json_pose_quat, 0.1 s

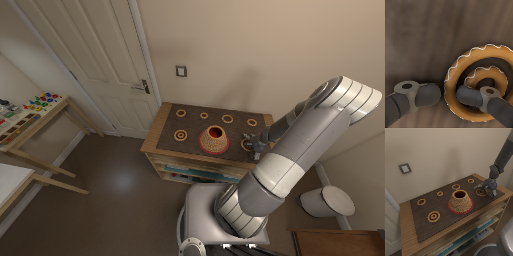R 456 -274 22, 15 0 -99, 99 1 15, 18, tips 0 -22 158, 30 125 157, 0 19 160, -30 123 159. Base. Camera 15 156 872, 61 0 -79, 0 -100 0
{"arm": {"position": [0.456, -0.274, 0.022], "rotation": [0.053, 0.702, 0.709, 0.052], "gripper": 0.018, "thumb": [0.000, -0.022, 0.158], "index": [0.030, 0.125, 0.157], "middle": [0.000, 0.019, 0.160], "ring": [-0.030, 0.123, 0.159]}, "base": [0.000, 0.000, 0.000]}

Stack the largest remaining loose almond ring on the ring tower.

{"arm": {"position": [0.445, -0.274, 0.021], "middle": [0.000, 0.020, 0.160], "ring": [-0.030, 0.125, 0.157]}}
